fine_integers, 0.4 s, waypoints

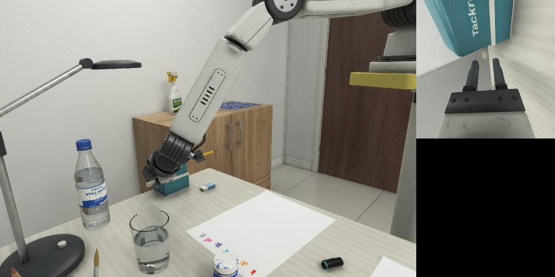R 682 -179 68, 23 -73 -64, -30 57 -77, 26. Camera 719 482 351, -26 -93 -27, -96 28 -4
68237,-17864,6768,-5767,27085,-12973,2551

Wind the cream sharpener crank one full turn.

69190,-20699,4314,-5703,27101,-12967,2283
